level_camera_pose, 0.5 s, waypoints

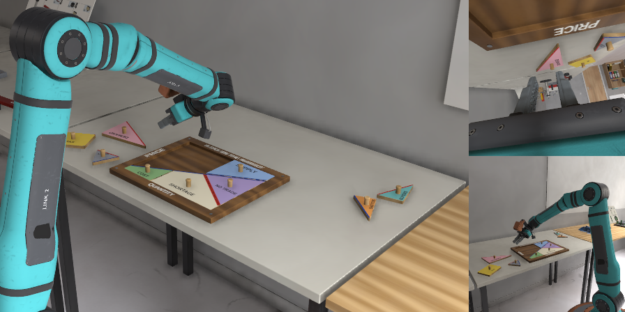R -179 688 1672, -64 59 49, -61 0 -79, 30. Base. Camera 776, 1 43 90, 100 -1 0
R455672668436559549439500421030 B500500500

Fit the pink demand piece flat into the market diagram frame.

R425678692422559520475500403030
